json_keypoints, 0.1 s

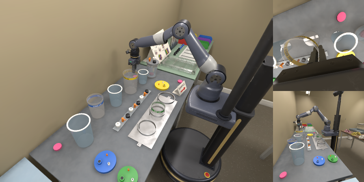R 635 65 1015, 0 4 -100, -1 -100 -4, 7. Base. Camera 116 946 1636, 38 -68 -63, -87 -50 2
{"arm": {"points": [635.3, 60.4, 1134.5, 635.3, 78.6, 1015.1, 635.1, 51.7, 1014.0]}, "base": [0.0, 0.0, 0.000]}

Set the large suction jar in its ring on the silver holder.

{"arm": {"points": [635.1, 60.4, 1134.6, 635.2, 75.2, 1015.1, 635.1, 55.2, 1014.2]}, "base": [-0.1, 0.0, 0.000]}
